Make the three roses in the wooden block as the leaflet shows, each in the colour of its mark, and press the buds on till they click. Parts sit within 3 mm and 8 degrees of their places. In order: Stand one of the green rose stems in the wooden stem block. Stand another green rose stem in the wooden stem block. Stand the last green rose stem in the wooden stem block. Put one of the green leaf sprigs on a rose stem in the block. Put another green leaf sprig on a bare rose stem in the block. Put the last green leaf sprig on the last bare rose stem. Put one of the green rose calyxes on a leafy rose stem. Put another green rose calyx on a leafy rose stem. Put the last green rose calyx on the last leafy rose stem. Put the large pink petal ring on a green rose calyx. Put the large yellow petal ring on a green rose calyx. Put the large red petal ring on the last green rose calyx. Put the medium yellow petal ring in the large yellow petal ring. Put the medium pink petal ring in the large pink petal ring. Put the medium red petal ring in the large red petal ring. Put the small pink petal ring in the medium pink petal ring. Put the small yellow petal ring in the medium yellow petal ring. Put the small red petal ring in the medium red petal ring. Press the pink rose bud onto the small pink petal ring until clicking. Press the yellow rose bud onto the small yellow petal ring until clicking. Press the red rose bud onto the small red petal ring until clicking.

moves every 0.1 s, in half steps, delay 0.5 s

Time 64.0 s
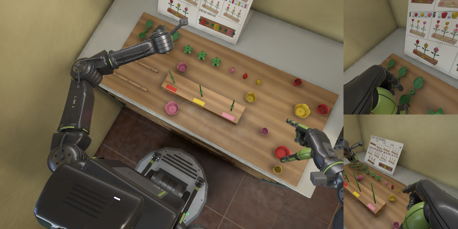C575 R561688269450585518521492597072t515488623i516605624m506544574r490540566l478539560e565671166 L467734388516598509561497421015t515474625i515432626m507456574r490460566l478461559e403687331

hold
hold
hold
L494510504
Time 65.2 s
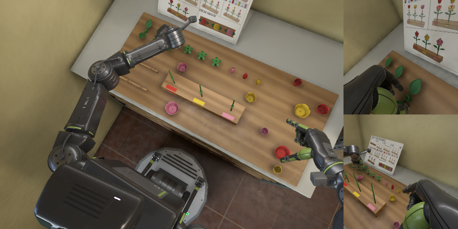C575 R561688269450585518521492597072t515488623i516605624m506544574r490540566l478539560e565671166 L466746393509599508565500424015t515474625i515432626m507456574r490460566l478461559e413691329

Lt501493500i501507500
hold
Lt500493500i501507500
Lt500494499i501507499
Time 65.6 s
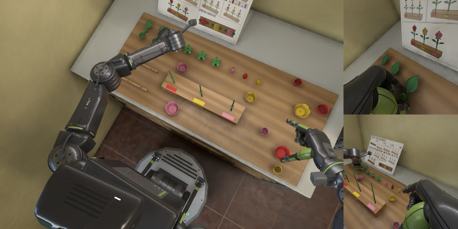C575 R561688269450585518521492597072t515488623i516605624m506544574r490540566l478539560e565671166 L466750393509599508565500424015t515474625i515432626m507456574r490460566l478461559e413692329

Lt500494500i501507500
Lt500499500
Lt500497499i500503499
Lt501492497i501507497m500500497r500500497l501499498
Lt501490497
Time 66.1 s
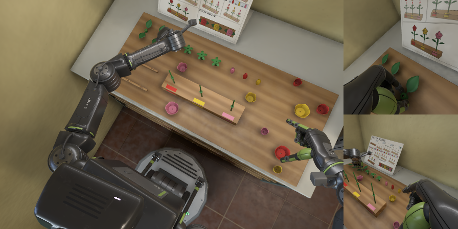C575 R561688269450585518521492597072t515488623i516605624m506544574r490540566l478539560e565671166 L466750393509599508565500424003t515466625i516441626m507456574r490460566l478461559e413692329

Lt501489497i501508497m500500497r500500497l501500497
Lt501490498m500500497r500500497l500500498
Lt501491498m500500497r500500497l500500498
Lm500500497r500500497l500500498
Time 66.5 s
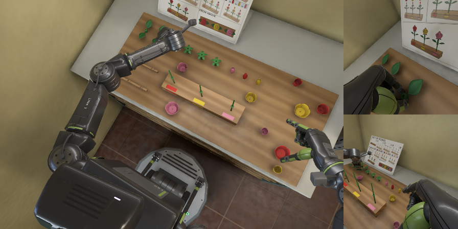C575 R561688269450585518521492597072t515488623i516605624m506544574r490540566l478539560e565671166 L466750393509599508565500424001t515466625i516443626m507456573r490460565l479461558e413692329

L498496499
L499482497m500500497r500499497l500499498
L500462494
L511442479500512500500
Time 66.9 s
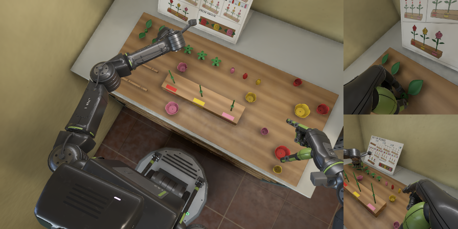C575 R561688269450585518521492597072t515488623i516605624m506544574r490540566l478539560e565671166 L466750393509599508565500424001t515465625i516442626m507456569r490460561l479460556e413692329

L527430461500524500500m500499498r500499499l500499499
L536430446500530500500
L545434434500532500500e491472507
L550440428500532500500e502472505
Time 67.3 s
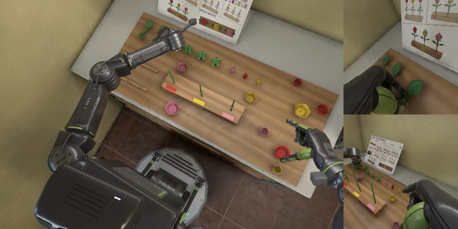C575 R561688269450585518521492597072t515488623i516605624m506544574r490540566l478539560e565671166 L467744392509599508564500423001t515465625i516442626m507456566r490459558l478459553e413690329

L553446425498532499500e507474503
L554450423498534499500
L554450423500534500500
L554452423500532500500
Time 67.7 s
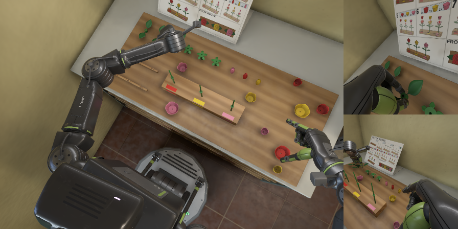C575 R561687269450585518521492597072t515488623i516605624m506544574r490540566l478539560e565671165 L476729379511599506545501410001t515465625i516442626m507455565r490458558l478459553e408685331

L555454421498532499500
L557456422498532499500
L557458422500532500500e540472493
L555460419500532500500
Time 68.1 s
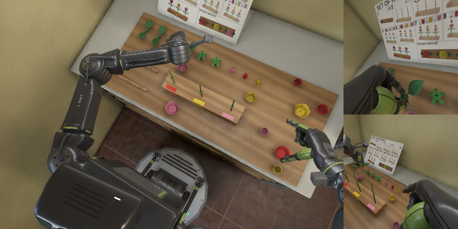C575 R561688269450585518521492597072t515488623i516605624m506544574r490540566l478539560e565671166 L487720364512599504523501403001t515465625i516442626m507455565r490458558l478459552e410680331

L555460419498534499500
L557460420498534499500
L557462420500532500500
L556464417500532500500
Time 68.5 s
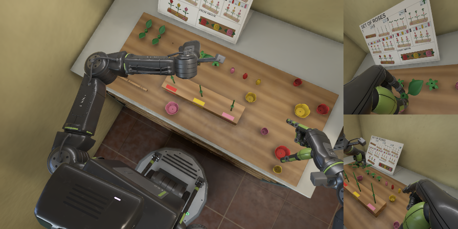C575 R561688269450585518521492597072t515488623i516605624m506544574r490540566l478539560e565671166 L501710344512599501496501400001t515465625i516442626m507455565r490458558l478459552e418675330

L555466419498532499500e551478476
L554472423498530499500e550478473
L549480429500528500500
L532498450500520500500
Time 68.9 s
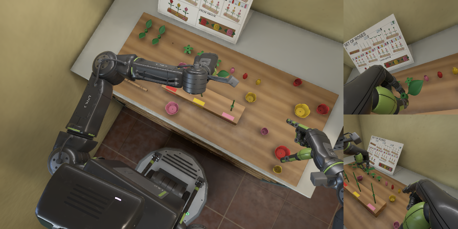C575 R561687269450585518521492597072t515488623i516605624m506544574r490540566l478539560e565671166 L513702328512599497473501404001t515465625i516442626m507455565r490458558l478459552e428671327

L515506474501510498500t502491497
L504508491
hold
hold
